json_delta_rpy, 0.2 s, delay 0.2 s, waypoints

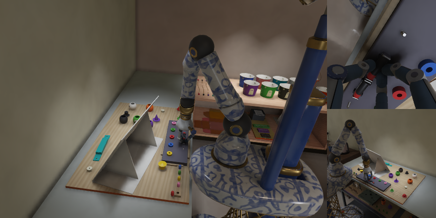R 266 -217 51, 0 -5 -100, 100 5 0, 9, tips 0 -19 146, 5 6 145, -9 6 145. Base. Camera 291 823 787, 8 -88 -47, -99 -12 6

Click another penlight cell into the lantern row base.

{"arm": {"position": {"x": 0.0, "y": 0.0, "z": 5.6}, "rotation": {"roll": 0.0, "pitch": 0.0, "yaw": -0.1}, "grip": 0.13, "thumb": {"thumb_x": 0.0, "thumb_y": -0.6, "thumb_z": 0.0}, "index": {"index_x": 8.9, "index_y": 3.4, "index_z": 0.4}, "middle": {"middle_x": -5.9, "middle_y": 3.5, "middle_z": 0.2}}, "base": {"forward": 0.4, "left": 0.6, "turn_left": 0.0}}
